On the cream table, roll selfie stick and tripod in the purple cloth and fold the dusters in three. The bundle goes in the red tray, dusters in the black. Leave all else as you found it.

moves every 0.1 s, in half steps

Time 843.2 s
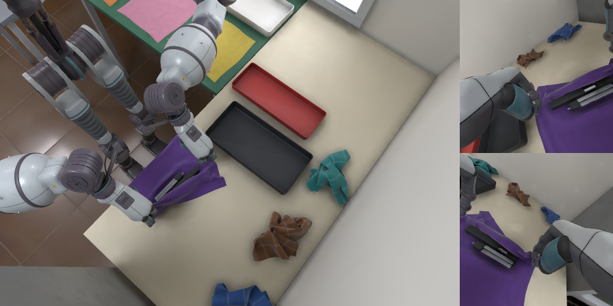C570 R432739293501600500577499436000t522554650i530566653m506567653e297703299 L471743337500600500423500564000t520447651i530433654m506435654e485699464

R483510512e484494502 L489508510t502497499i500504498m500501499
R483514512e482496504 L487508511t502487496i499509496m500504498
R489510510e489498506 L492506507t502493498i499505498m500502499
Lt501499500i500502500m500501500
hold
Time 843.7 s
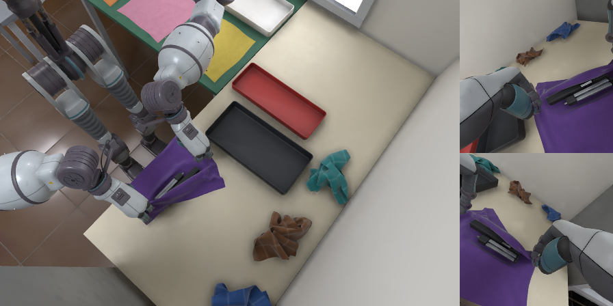C570 R429741296501600499577499436000t522554650i530566653m506567653e293702299 L469745339501600500423500564000t520448652i530434655m506436654e483700466

L500502500
R500500500 L500500500
hold
L502498499
L505500496500504500500t501500500i499501499m500499500
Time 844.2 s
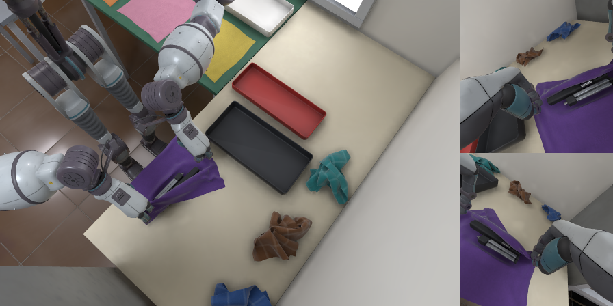C570 R429741296500600500577499436000t522554650i530567653m506567653e293702299 L469745339500600500423500564000t520449653i530434655m506436654e483700466

L507500491500508500500t501502500i500499500m500498501
L512500485500514500500t501506501i500495500m500493501
L515502482499520498500t501503500i500498500m500497500
L519504481497524499500t501504500i500496500m500495500
L519506481498524501500t500501500i500499500m500499500
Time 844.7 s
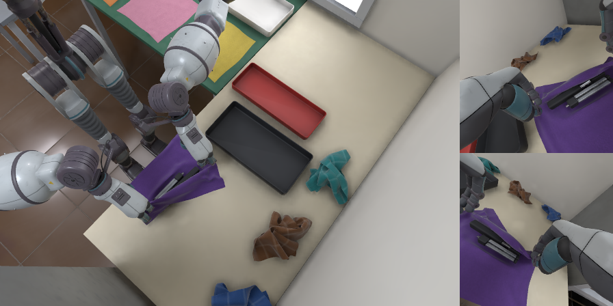C570 R429741295500600500577499436000t522554650i530566653m506567653e293702299 L472745335501600500432501573002t521453653i530431655m506431654e487697466

L519506481498522501500t500505500i500496500m500495500
L516504479498522501500t500502500i500498500m500498500
L518504479500522500500t500505500i500495500m500495500
L519504481500522500500t500501500i500498500m500499500
L519506481498524501500t500504500i500496500m500496500
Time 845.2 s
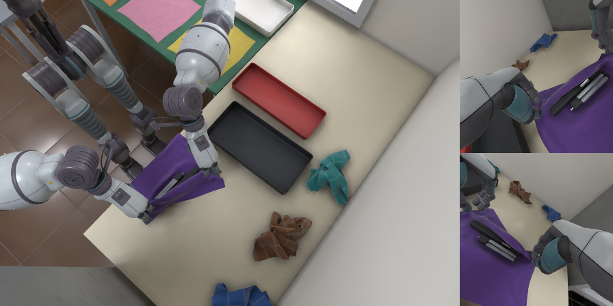C570 R429741296500600500577499436000t522554650i530566653m506567653e293702299 L477747330501600500448501585012t521458653i530426654m506426654e492692465

L517506481498524501500t500502500i500499500m500498500e524474496
L516504479498522501500t500505500i500496500m500495500
L518502479498522501500t500502500i500498500m500499500
L515508482500518500500t500504500i500495500m500496500
L514510485500514500500t500506500i500493500m500494500
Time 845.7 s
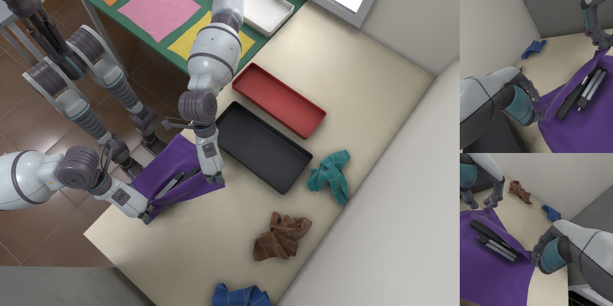C570 R429741296500600500577499436000t522554650i530566653m506567653e293702299 L481748326501600499464502593019t521462653i530422654m506422654e497687463

L509514488t500510500i500491500m500490500
L507514491i500492500m500492500
L504518492
L504518492
L502518493
